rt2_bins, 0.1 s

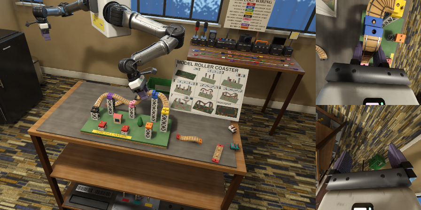R 385 -339 208, 0 0 -100, 0 -100 0, 94. L 122 686 185, -37 39 -85, 71 70 1, 29. Base. Camera 604 1459 782, -48 -66 -58, -83 55 6

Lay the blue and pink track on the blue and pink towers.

0 128 128 128 128 128 128 0 128 128 127 128 128 128 254 128 128 128
